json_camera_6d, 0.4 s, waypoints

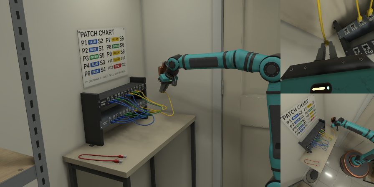R 141 -22 1794, -31 70 64, -86 8 -50, 13. Camera 599, -6 -97 -23
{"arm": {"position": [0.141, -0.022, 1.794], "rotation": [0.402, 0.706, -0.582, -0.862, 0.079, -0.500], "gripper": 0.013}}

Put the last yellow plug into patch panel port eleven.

{"arm": {"position": [0.053, -0.045, 1.750], "rotation": [0.717, 0.617, -0.324, -0.550, 0.215, -0.807], "gripper": 0.000}}
